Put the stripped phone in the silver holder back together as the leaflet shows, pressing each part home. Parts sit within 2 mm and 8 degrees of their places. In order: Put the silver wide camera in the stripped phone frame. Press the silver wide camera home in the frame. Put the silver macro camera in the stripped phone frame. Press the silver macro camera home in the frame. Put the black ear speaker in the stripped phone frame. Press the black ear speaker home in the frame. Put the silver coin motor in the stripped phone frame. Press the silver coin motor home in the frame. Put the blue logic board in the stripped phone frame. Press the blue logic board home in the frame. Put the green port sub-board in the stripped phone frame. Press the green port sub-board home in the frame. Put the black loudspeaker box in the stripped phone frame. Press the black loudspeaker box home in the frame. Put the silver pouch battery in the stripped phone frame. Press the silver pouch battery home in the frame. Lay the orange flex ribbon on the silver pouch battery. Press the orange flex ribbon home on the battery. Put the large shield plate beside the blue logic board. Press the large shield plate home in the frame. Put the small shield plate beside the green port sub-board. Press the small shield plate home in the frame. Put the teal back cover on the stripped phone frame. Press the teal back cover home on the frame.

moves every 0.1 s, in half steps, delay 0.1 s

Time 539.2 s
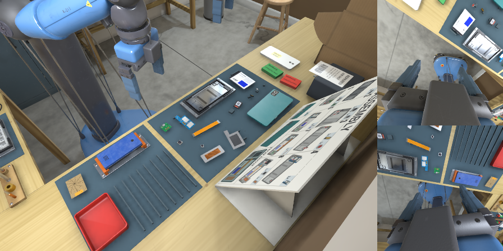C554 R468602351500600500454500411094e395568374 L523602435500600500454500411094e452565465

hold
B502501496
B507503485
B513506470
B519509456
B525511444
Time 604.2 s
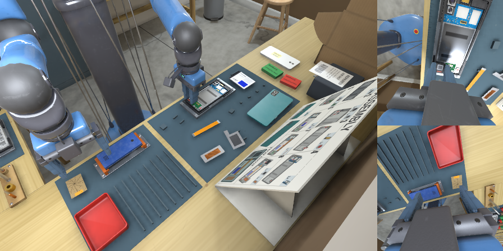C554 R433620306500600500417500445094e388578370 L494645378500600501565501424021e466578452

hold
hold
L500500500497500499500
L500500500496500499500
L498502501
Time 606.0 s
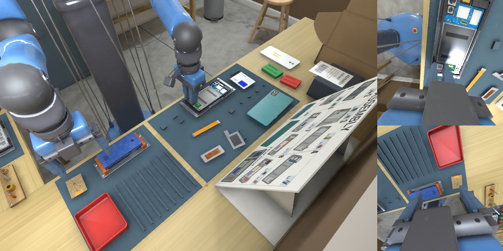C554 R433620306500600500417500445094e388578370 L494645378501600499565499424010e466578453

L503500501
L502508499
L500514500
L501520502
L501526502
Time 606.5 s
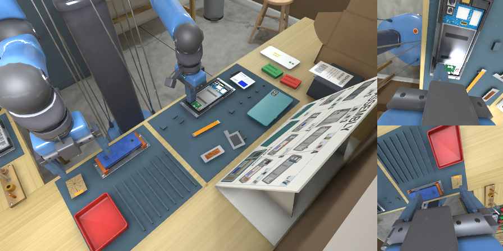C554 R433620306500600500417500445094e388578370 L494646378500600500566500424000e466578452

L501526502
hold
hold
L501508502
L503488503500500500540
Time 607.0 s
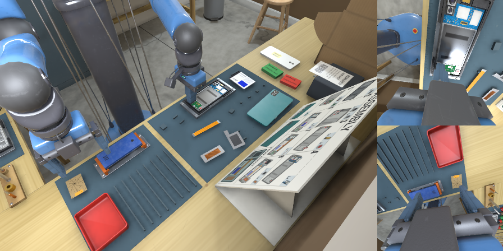C554 R433620307500600500417500445094e388578370 L494646378501600500566499424000e466578452

L519468513500500500540
L542454524500502500540
L564468540500502500540
L582486551500502500540
L592496556502502499540
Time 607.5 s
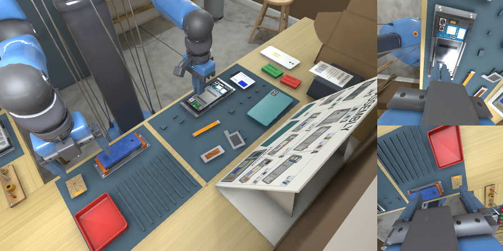C554 R433620306500600500417500445094e388578370 L503639383500600500565500424013e464578453

L596500554502504499540
L596502552502504499540
L596500552499504498533
L594504553
L589510551501502497500
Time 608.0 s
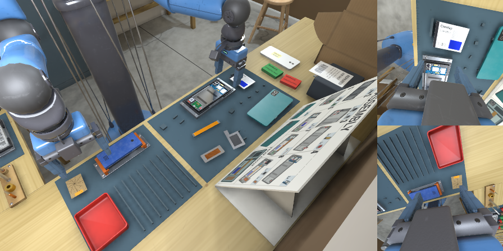C554 R433620306500600500417500445094e388578370 L528639398499600499562500422085e464579445

L563524536
L533538516
L512528504
L503510501
hold
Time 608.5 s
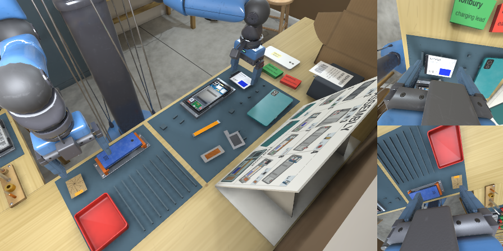C554 R433620306500600500417500445094e388578370 L543645405500600500562500421089e471579441

hold
L498504501
L498510501
L500514500
L499514498
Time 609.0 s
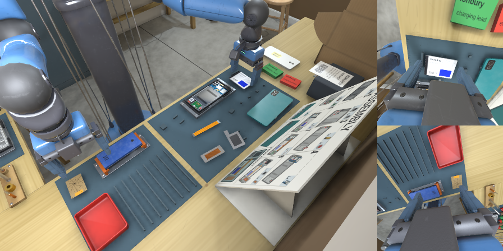C554 R433620306500600500417500445094e388578370 L542646406500600500562500421089e471579441

L500508500
L500504500
hold
L500500500
L500500500500500500497
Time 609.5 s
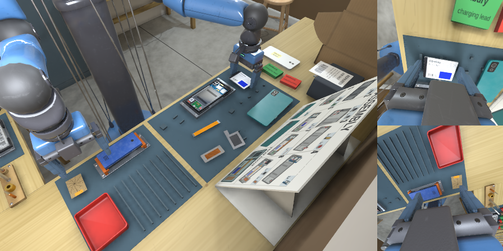C554 R433620306500600500417500445094e388578370 L542649405500600500562500421089e471579441

hold
hold
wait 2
L500500500500500500497
hold
L500498500500500500497
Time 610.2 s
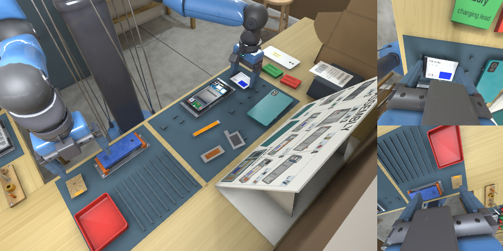C554 R433620306500600500417500445094e388578370 L542649405500600500562500421083e471579441

hold
L500500500500500500497
hold
L498500501500500500497
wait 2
L500488500
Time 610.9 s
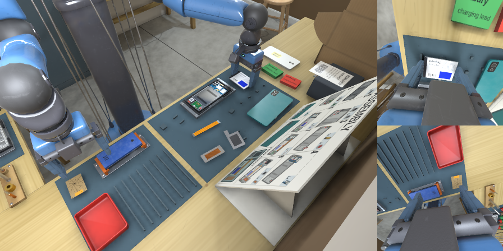C554 R433620306500600500417500445094e388578370 L542649405500600500562500421079e471579441

L497474499500504500500
L489460493500516500500
L478452484500528500500
L467464477500542500500
L459484472500552500500
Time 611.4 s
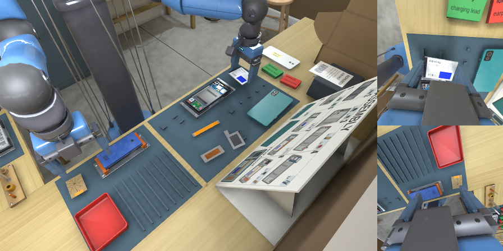C554 R433620306500600500417500445094e388578370 L540641404501600500552500415079e469579442

L456498470501556502500
L458500470501556502500
L458500470498556501500
L456500470498556501500
L456500468500558500500
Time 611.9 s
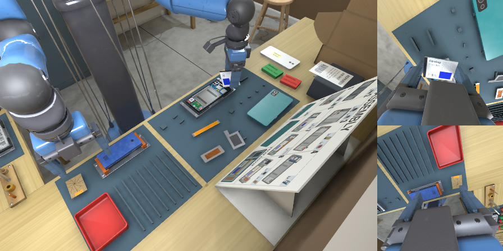C554 R433620306500600500417500445094e388578370 L528639396500600500503500400079e465579445

L456500468500558500500
L456498470498556501500
L458498470498554501500
L458500470500556500500
L459506472500554500500
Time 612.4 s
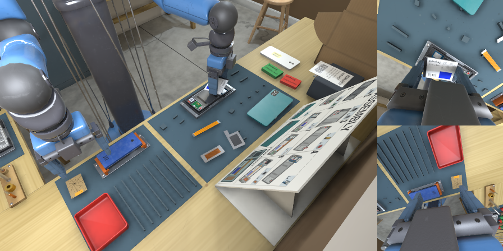C554 R433620306500600500417500445094e388578370 L516639387500600499451500413079e464578448

L467520477500542500500
L477532487501528502500
L489528493
L497518497498502501500
L502508499
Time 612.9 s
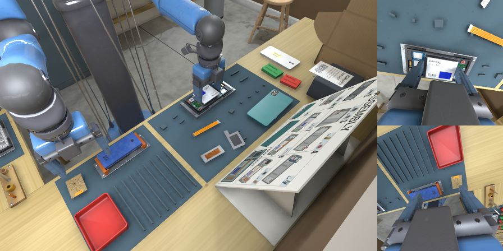C554 R433620306500600500417500445094e388578370 L508644382500600500425500434079e465578449

L501502502500500500500
hold
hold
L500502500498500501500
L500504500498500501505
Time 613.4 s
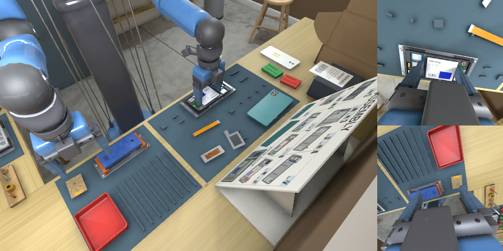C554 R433620306500600500417500445094e388578370 L509646382500600499424500435079e465578449

L500502500499500503500
hold
L500500500
hold
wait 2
L500496500
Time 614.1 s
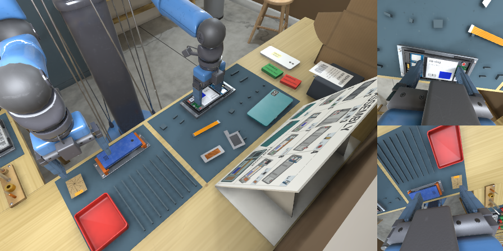C554 R433620306500600500417500445094e388578370 L509646382499600498424498435084e465578449

L500494500500500500468
L499494503
hold
L499500503501500497500
L499500503
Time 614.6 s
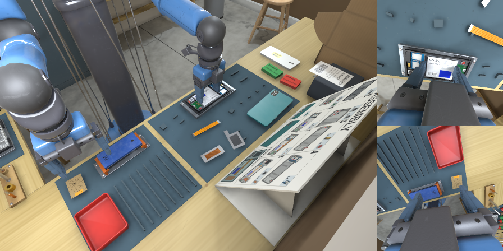C554 R433620306500600500417500445094e388578370 L508645382499600499424498435062e465578449

L497500503
hold
L497500503502500499500
hold
L498504501
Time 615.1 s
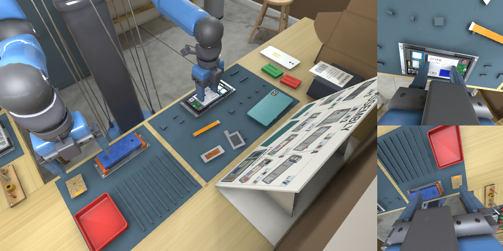C554 R433620306500600500417500445094e388578370 L508645383500600500424500435052e465578450

L500506500
L500508500
L500510500
L500514500
L500518500
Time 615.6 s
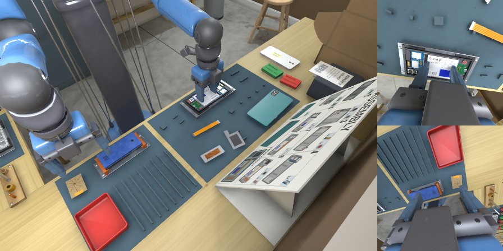C554 R433620306500600500417500445094e388578370 L508646383500600500424500435052e465578450

hold
hold
hold
L500504500
L500490500500498500469
L499472492500490500500
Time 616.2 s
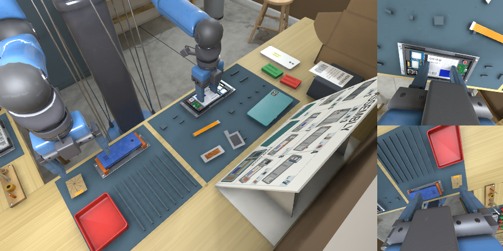C554 R433620306500600500417500445094e388578370 L508646383500600500424500435052e465578450

L499460484500480500500
L497470472500464500500
L497484459500450500500
L497494454500444500500
L499500452500444500500
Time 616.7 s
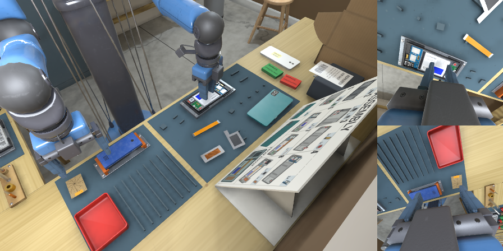C554 R433620306500600500417500445094e388578370 L507639377500600500444500417023e467579446

L497502453498444501500
L497500454498444501500
L497498454500442500500
L497498454500442500500
L497498454498444501500
